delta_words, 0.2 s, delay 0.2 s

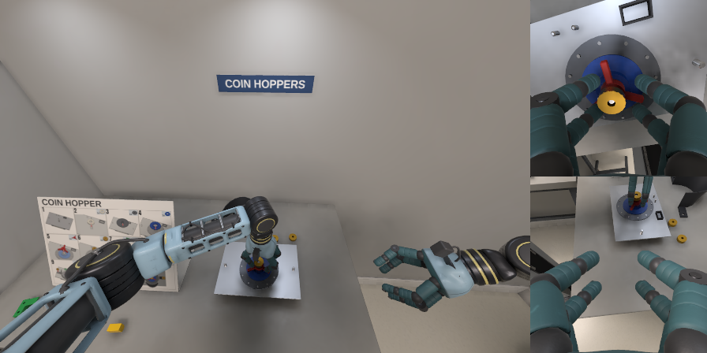R 273 438 179, -78 62 12, 15 0 99, 38, tips 19 -27 131, 19 27 131, -19 27 131, -19 -27 131. L -12 568 284, 0 100 -1, 95 0 -31, 34, tips 19 24 131, 19 -26 131, -19 -25 131, -19 24 131. Base. Camera 664, 0 63 78, 100 0 0

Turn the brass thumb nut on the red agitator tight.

R left 1 up 1 near 1 tipaway 0t500500500i500500500m500501500r500500500 L left 32 up 1 near 45 tipaway 0 close 2t500500500i500502500m500500500r500500500 B500500499
